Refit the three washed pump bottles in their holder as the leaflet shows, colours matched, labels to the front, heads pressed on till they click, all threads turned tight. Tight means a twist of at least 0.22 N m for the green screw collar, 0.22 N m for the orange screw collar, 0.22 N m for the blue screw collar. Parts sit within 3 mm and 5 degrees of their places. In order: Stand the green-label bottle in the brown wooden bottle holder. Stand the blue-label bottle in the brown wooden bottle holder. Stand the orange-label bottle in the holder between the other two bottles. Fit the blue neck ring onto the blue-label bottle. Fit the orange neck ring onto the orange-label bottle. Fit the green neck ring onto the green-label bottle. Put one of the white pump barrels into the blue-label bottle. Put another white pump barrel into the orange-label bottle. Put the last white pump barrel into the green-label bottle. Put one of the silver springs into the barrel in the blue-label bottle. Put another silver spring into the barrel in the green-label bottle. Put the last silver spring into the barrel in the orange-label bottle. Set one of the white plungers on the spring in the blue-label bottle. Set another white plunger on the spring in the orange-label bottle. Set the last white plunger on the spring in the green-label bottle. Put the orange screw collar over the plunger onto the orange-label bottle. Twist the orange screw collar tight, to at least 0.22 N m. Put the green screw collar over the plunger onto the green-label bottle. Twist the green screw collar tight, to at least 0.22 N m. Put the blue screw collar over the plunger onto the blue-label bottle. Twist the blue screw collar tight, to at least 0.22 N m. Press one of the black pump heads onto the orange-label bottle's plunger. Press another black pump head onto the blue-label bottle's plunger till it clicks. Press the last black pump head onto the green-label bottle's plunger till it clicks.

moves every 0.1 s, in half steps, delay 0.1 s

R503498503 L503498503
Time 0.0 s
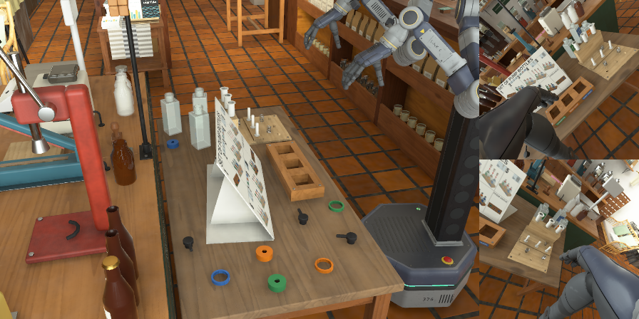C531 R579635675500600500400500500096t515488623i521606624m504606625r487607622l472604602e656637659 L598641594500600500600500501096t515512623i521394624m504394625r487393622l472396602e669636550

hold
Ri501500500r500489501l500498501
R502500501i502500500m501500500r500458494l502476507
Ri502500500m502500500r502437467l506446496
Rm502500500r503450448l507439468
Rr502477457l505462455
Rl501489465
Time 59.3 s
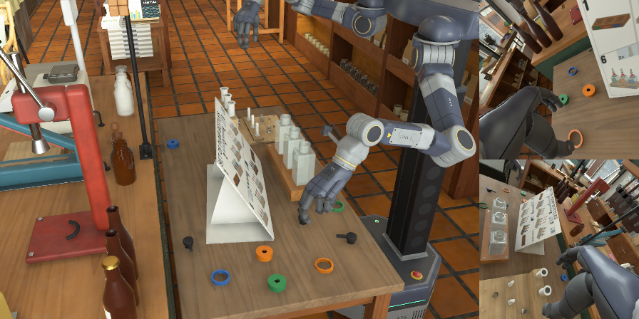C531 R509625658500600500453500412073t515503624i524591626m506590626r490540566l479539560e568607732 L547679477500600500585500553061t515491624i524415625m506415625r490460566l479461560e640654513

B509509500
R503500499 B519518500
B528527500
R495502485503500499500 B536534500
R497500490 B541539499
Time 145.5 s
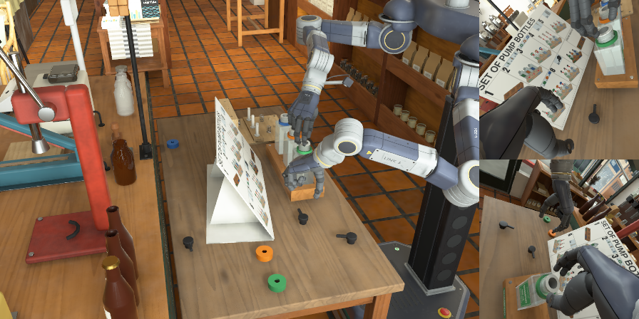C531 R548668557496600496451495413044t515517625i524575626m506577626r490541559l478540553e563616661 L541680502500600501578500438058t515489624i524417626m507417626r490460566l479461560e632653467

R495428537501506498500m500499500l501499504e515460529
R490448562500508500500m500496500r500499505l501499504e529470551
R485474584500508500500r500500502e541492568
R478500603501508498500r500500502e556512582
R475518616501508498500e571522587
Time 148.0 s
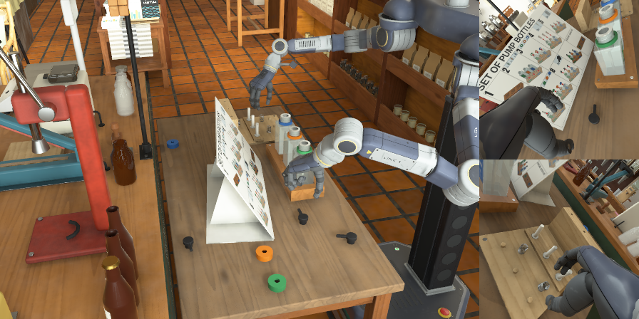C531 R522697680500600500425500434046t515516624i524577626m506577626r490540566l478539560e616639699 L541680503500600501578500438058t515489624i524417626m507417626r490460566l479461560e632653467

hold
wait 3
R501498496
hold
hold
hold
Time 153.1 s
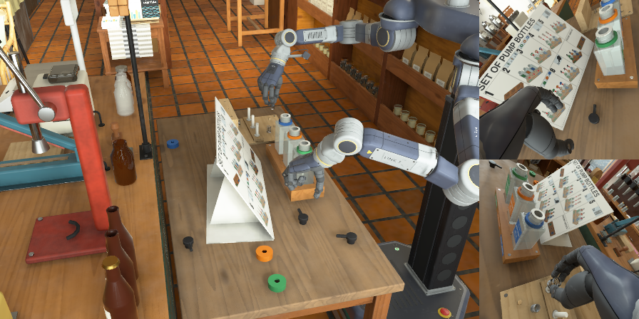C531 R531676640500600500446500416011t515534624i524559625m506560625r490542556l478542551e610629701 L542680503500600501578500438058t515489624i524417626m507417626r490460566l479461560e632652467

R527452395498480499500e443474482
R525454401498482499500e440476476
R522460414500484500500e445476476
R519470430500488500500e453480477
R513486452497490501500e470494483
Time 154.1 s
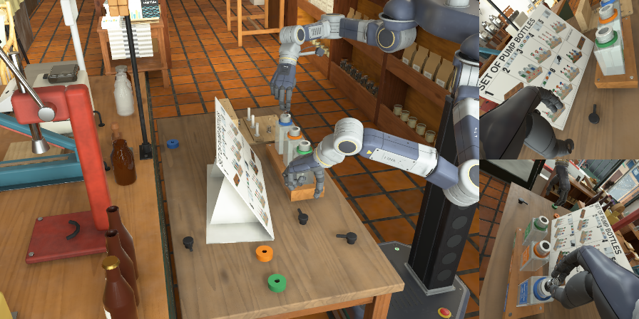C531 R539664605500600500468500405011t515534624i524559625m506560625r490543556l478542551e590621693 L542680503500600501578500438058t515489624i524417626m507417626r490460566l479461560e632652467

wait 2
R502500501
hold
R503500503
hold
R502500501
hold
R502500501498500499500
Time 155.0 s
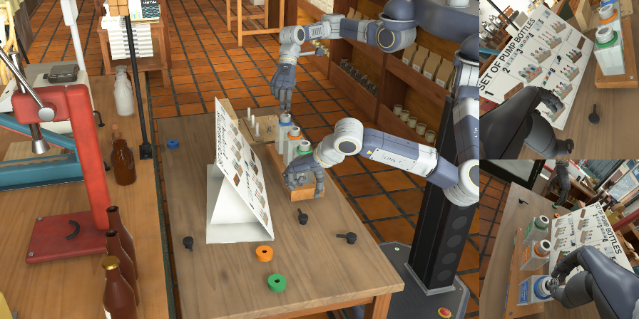C531 R539665605500600500468500405011t515534624i524559625m506560625r490543556l478542551e591622693 L542680502500600501578500438058t515489624i524417626m507417626r490460566l479461560e632652467

R499500502496500499500
R499502502496500501500
R502504501
R504506501
R502506501
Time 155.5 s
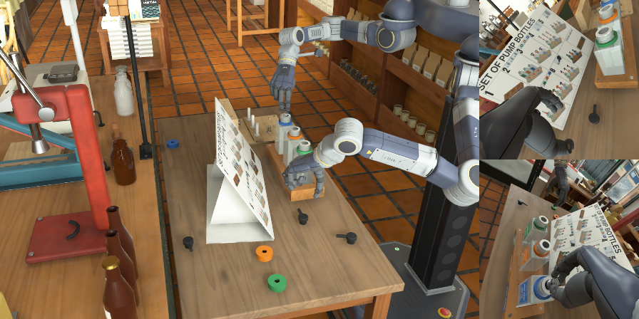C531 R538666605500600498468498405011t515534624i524559625m506560625r490543556l478542551e591623693 L542680503500600501578500438058t515489624i524417626m507417626r490460566l479461560e632652467

R503508499
R503510499
R502508501
R502508501
R502508501
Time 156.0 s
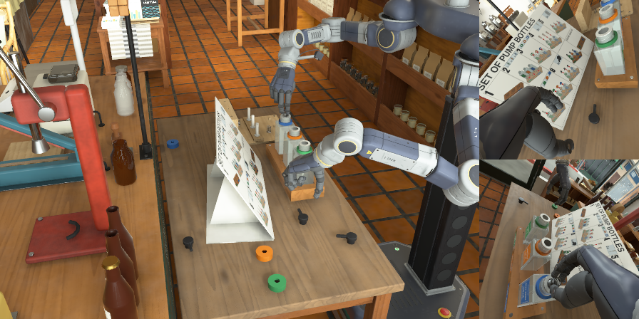C531 R538668605500600498468498405011t515534624i524559625m506560625r490543556l478542551e592625693 L542680502500600501578500438058t515489624i524417626m507417626r490460566l479461560e632652467

R502508501
R502506501
hold
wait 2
R503500499t501505499i500498499m500498499
R503502499t499500500i500499500m500499500
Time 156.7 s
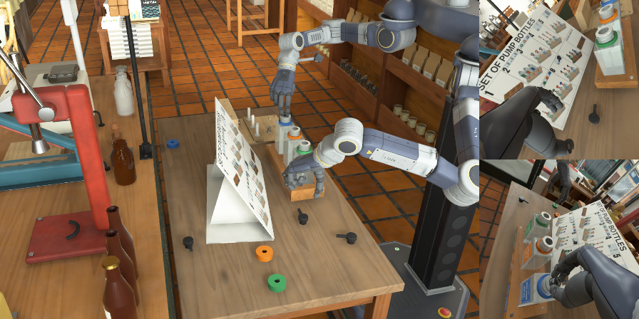C531 R538670606500600498468498405011t515534624i524559625m506560625r490543556l478542551e592626693 L542680502500600501578500438058t515489624i524417626m507417626r490460566l479461560e632652467

Rt500498500i500501500m500502500
Rt500497500i500503500m500503500
R502498501t500497500i500504500m500504500
R501492503t500494500i500508500m500507500r500499502l500499501
R501476504r500500504l501498505e496482501
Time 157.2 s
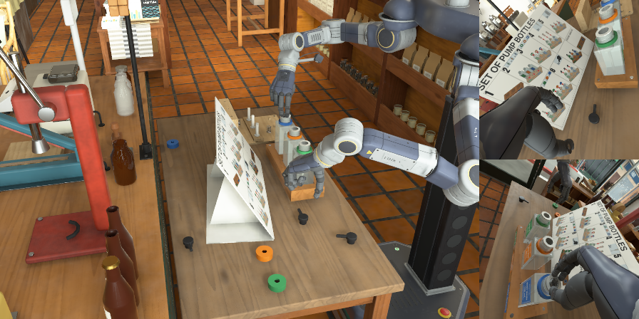C531 R538670605500600498468498405016t515531624i524562625m506563625r490543556l478542551e592626693 L542680502500600501578500438058t515489624i524417626m507417626r490460566l479461560e632652467

R500464511500498500500t500496500i500505500r500499504l500499504
R497474526500496500500t500498500l501498504
R491494550500494500500t500498500r500497504l500499504
R485514577500494500500r500498505l501499504e533514516
R480526597500494500500r500498503
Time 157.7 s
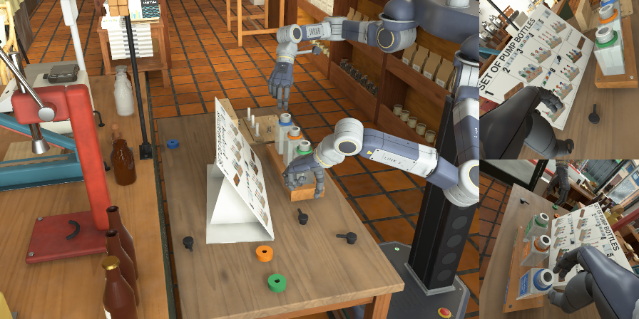C531 R537665612500600498471498404029t515525624i524569625m506569625r490541562l479539556e594625695 L542680502500600501578500438058t515489624i524417626m507417626r490460566l479461560e632653467

R477534611503492499500r500500502
R475538616503492499500l500500501e525520507
R477552611502490501500e518522502
R479566601502490501500e508526496
R486582576502490501500r500500501e499530491
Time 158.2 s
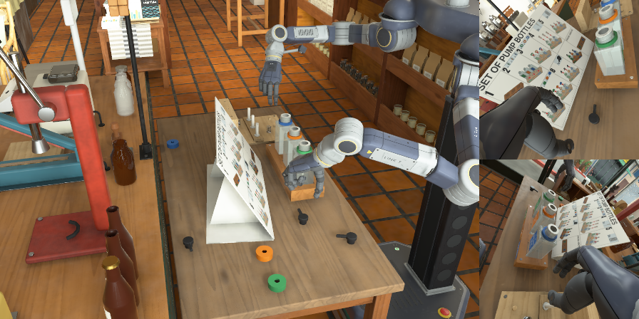C531 R530676641500600498478498402030t515524624i524569625m506569625r490540565l479539559e603631698 L542680503500600501578500438058t515489624i524417626m507417626r490460566l479461560e632652467

R491588548504490501500e495536485
R496576522e492528487
R500556506502496501500
R502528501
hold
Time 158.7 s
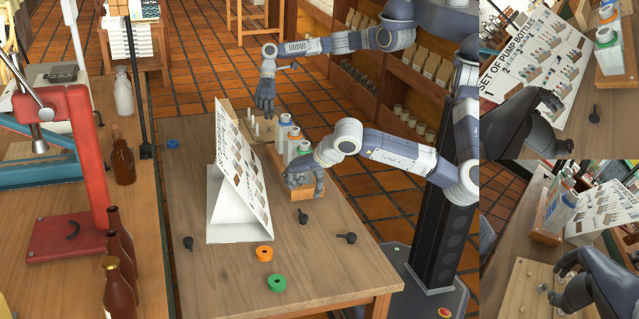C531 R527697654500600500485500401030t515524624i524569625m506569625r490540566l479539560e603639695 L541680503500600501578500438058t515489624i524417626m507417626r490460566l479461560e632652467

R502498501
hold
R502500501
R500512500
R500526500
R503536499
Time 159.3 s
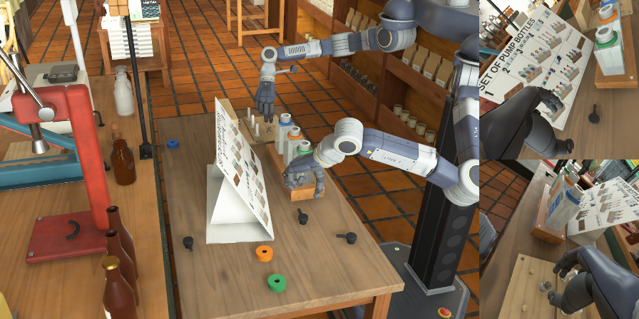C531 R527700654500600500485500401030t515524624i524569625m506569625r490540566l479539560e602640694 L542680503500600501578500438058t515489624i524417626m507417626r490460566l479461560e632653467

R503538499
R502532501
R503524499
R503512499
hold
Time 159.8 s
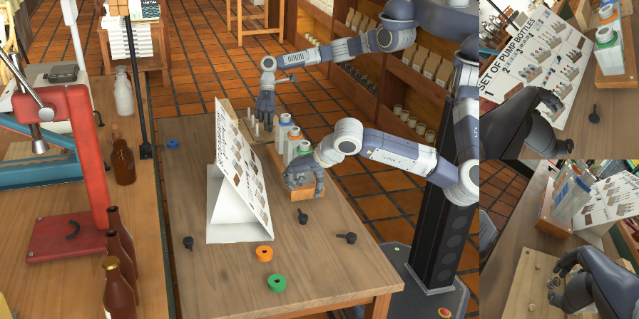C531 R527709654500600500485500401030t515524624i524569625m506569625r490540566l479539560e602645692 L542680503500600501578500438058t515489624i524417626m507417626r490460566l479461560e632652467

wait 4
R501498498
hold
hold
hold
Rt500507500i500492500m500492500
Rt500502500i500498500m500499500
Rt501505499i499497499m500498499r500500499l500501499
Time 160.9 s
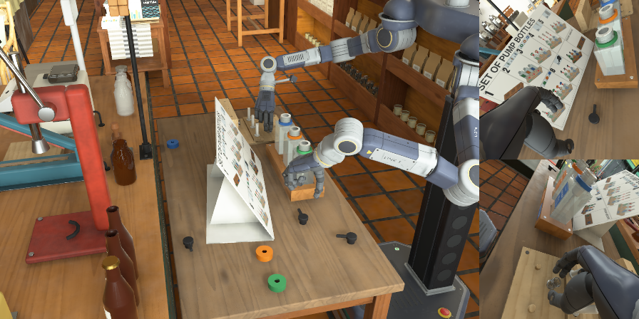C531 R527709654500600500485500401027t515525624i524568626m506568625r490540566l479539560e602645692 L542680503500600501578500438058t515489624i524417626m507417626r490460566l479461560e632653467

Rt500503500i500494500m500495500r500501500l500501500
Ri500496500m500496500
Ri500496500m500496501
Rt500503500i500497500m500496500
Rr500499500l501499500
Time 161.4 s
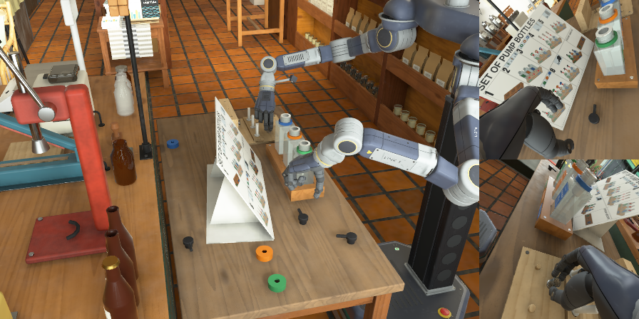C531 R527709654500600500485500401016t515531624i524561625m506562625r490541566l478540560e602645692 L542680503500600501578500438058t515489624i524417626m507417626r490460566l479461560e632653467

Rt500501500
Rt500503499m500499499r500500499
Rt501508498i499497499m500497499r500500497l500500498
Rt501511497i499496498m500496498l501500497
Ri499495498r500500497
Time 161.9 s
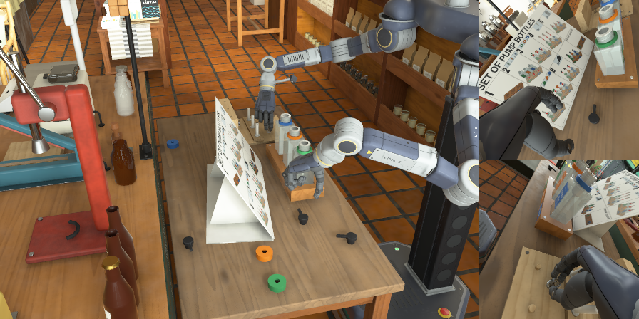C531 R527709654500600500485500401012t515532624i524559626m506560625r490540565l479539559e602645692 L542680503500600501578500438058t515489624i524417626m507417626r490460566l479461560e632653467

Ri499494498m500494498r500500497l501500497
R503488499t500510497r500500497
R503470499r500500497l500500498e497482508
R498452489r500500497l500500498e492472510
R493440472
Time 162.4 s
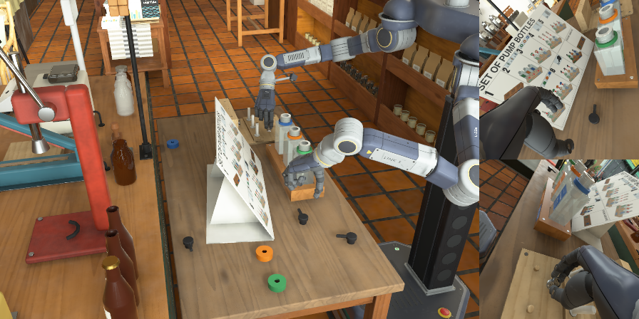C531 R527706654500600500485500401011t515533624i524558625m506559625r490540561l479539555e602643692 L541680503500600501578500438058t515489624i524417626m507417626r490460566l479461560e632652467

R484438445t501510497r500501498l500501498
R475448417
R472456394e443478475
R474458384r499501498l500501499e439476469
R483456381e440476466
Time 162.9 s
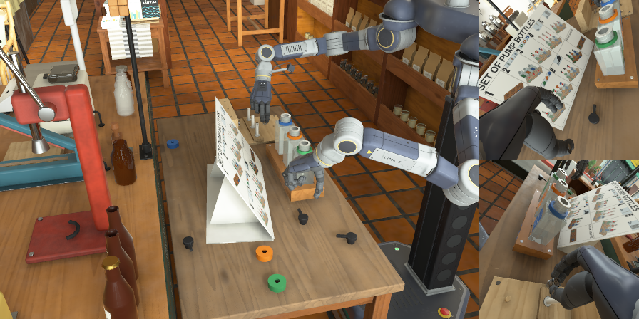C531 R523692639500600500485500401011t515533624i524558625m506559625r491541558l479540552e593637690 L542680503500600501578500438058t515489624i524417626m507417626r490460566l479461560e632652467

R495456379e443478463
R505456379r500502499l500501499e447478459
R516454380e451478459
R527454382e455472460
R539456386e457472459
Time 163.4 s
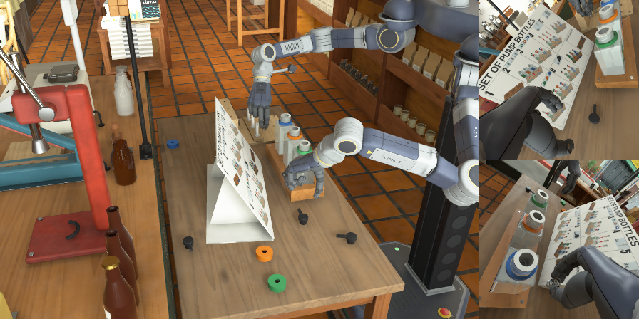C531 R521679602500600500485500401011t515533624i524558625m506559625r490543556l478541551e578630680 L542680502500600501578500438058t515489624i524417626m507417626r490460566l479461560e632652467

R550456390e462472459
R559456396e464470457
R568458401e466468454
R573462409e468466452
R568466423e473466456
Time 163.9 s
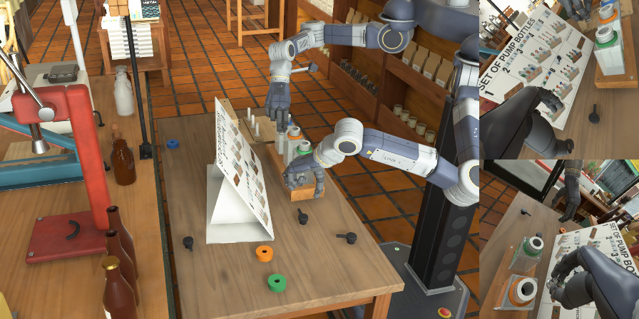C531 R535667572500600500485500401011t515533624i524558625m506559625r490543556l478542551e567621668 L542680502500600501578500438058t515489624i524417626m507417626r490460566l479461560e632652467

R558474438e479474463
R543488456
R528508476
R514516490
R505510498
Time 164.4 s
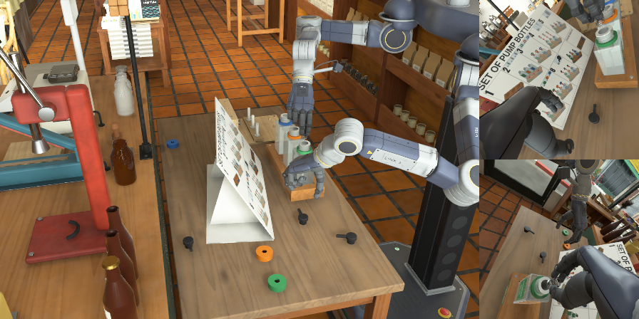C531 R548663556500600500485500401011t515533624i524558625m506559625r490543556l478542551e562615659 L542680502500600501578500438058t515489624i524417626m507417626r490460566l479461560e632652467

hold
hold
hold
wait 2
R501498504
hold
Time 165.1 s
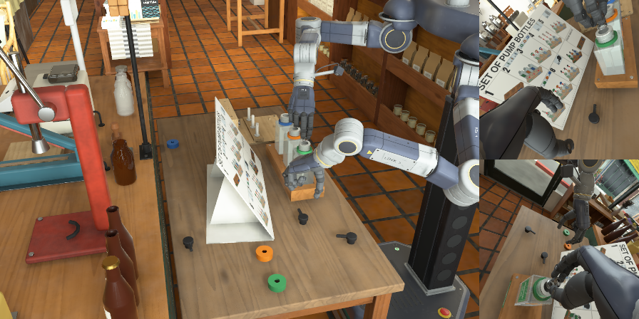C531 R549664556500600500485500401011t515533624i524558625m506559625r490543556l478542551e562616659 L542680502500600501578500438058t515489624i524417626m507417626r490460566l479461560e632652467

hold
R504500501
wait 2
R501500503497500503500
R503500503494500506500
R503502503
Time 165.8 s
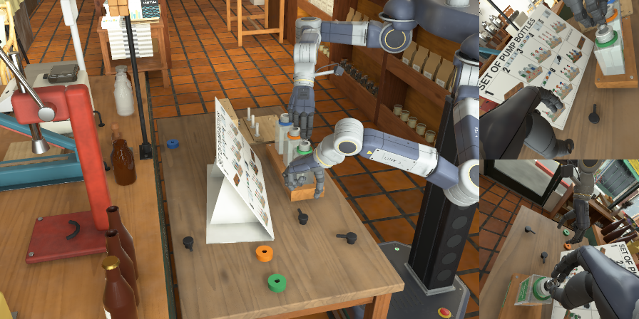C531 R548665556499600499485499401011t515533624i524558625m506559625r490543556l478542551e563616660 L542680502500600501578500438058t515489624i524417626m507417626r490460566l479461560e632652467

R501504503
R501508503
R501510503
R502510501
R502508501
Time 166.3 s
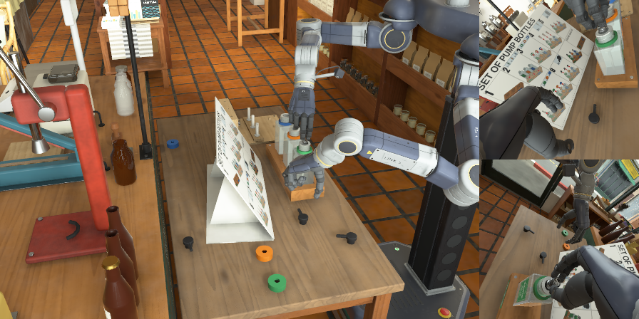C531 R548666556498600497485497401011t515533624i524558625m506559625r490543556l478542551e563618661 L542680502500600501578500438058t515489624i524417626m507417626r490460566l479461560e632652467

R504508501
R501508503
R501508503
R502508501
R502506501e499500497
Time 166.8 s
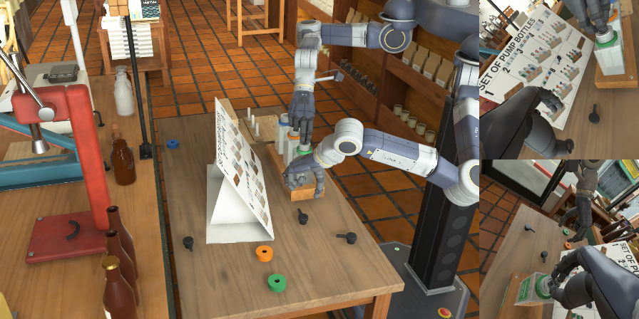C531 R548669556498600497485497401011t515533624i524558625m506559625r490543556l478542551e563620661 L542680502500600501578500438058t515489624i524417626m507417626r490460566l479461560e632652467

Re499496502
Ri499496499m499494497
hold
Rt500507498i500497499m500495498
Rt500502500i500498500m500499500
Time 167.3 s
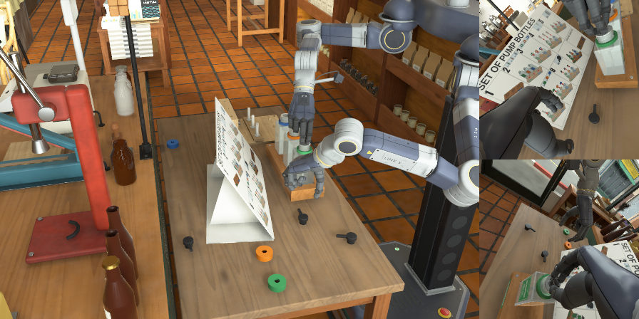C531 R548670556498600497485497401011t515533624i524559625m506559625r490543556l478542551e563619661 L542680502500600501578500438058t515489624i524417626m507417626r490460566l479461560e632653467

R502500501t500499500i500501500m501501500
Rt500498500i500502500m500502500
Rt500497500i500504500m500504500
Rt500496500i500504500m500505500
R503494503t500494500i500508500m500509500r500498504l500499504
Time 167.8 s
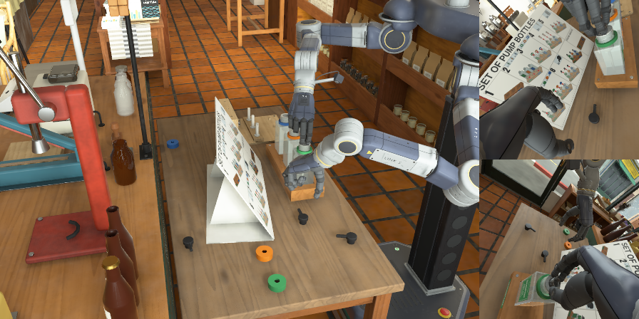C531 R548670556498600497485497401016t515530624i524561626m506561625r490543556l478542551e563619661 L542680502500600501578500438058t515489624i524417626m507417626r490460566l479461560e632653467

R503478503500508500500m500507500r500499504l500499503
R501460503500518500500m500504500r500498507l501498506
R498454510500530500500l500499503
R495458519499540502500r500500503l500500503e505456510
R490472535499544502500r500500502l500500502e512458521
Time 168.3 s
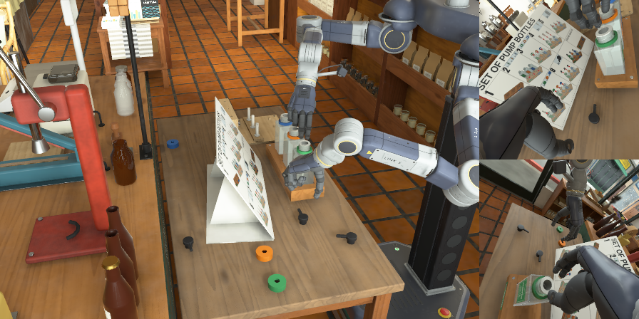C531 R548663557497600498472497404030t515525624i524569626m506570625r490540563l478539556e563614662 L542680502500600501578500438058t515489624i524417626m507417626r490460566l479461560e632653467

R484486550500548500500r500500502
R476498568501554498500
R469506580500560500500r500500502l501500501
R469514587500562500500e526494541
R469512587500562500500e523494532
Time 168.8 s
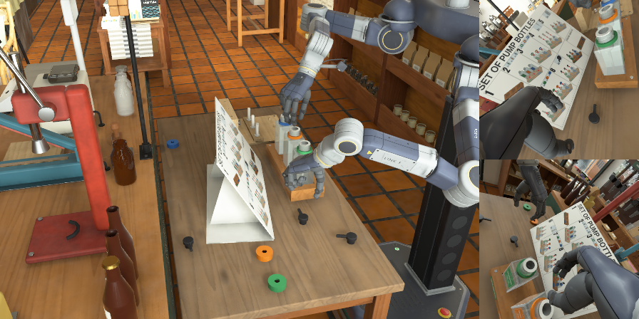C531 R542660573496600499430497429030t515524624i524569626m506570625r490540565l478539559e569607671 L542680502500600501578500438058t515489624i524417626m507417626r490460566l479461560e632653467

R469512587500562500500e521498529
R468512584500562500500e518498526
R468512584500562500500e514500516
R467512586500562500500e513502517
R469512587500562500500e509504510
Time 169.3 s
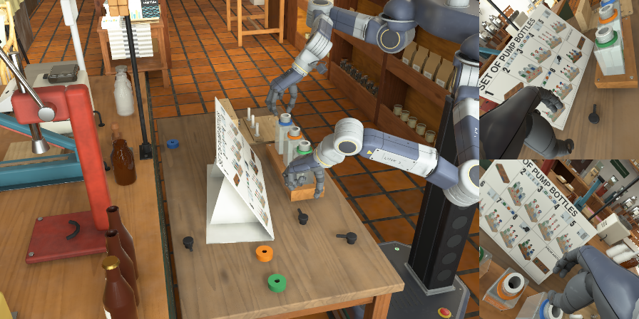C531 R533664596496600501402497481030t515524624i524569626m506570625r490541566l479539559e575606679 L542680502500600501578500438058t515489624i524417626m507417626r490460566l479461560e632653467

R469512587502562501500e505506508
R468512588499562502500e507510509
R466512588497560503500e509508510
R468514588496560505500e509510510
R468512588497562508500
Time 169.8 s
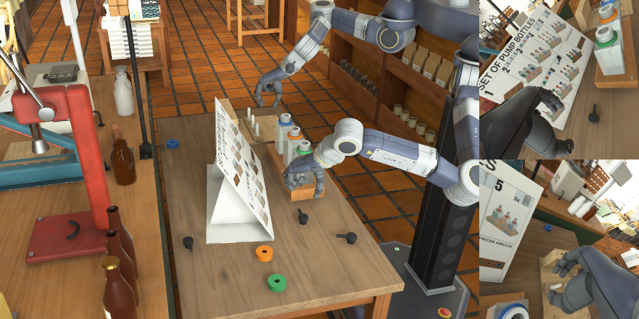C531 R523668621496600501408496539030t515524624i524569626m506570625r490541566l479539559e578608683 L542680502500600501578500438058t515489624i524417626m507417626r490460566l479461560e632653467

R468512588495562507500
R468512588495560507500e500516500
R468512588495560507500e498514499
R468512588495560507500e497516497
R468512588495562507500e491520490
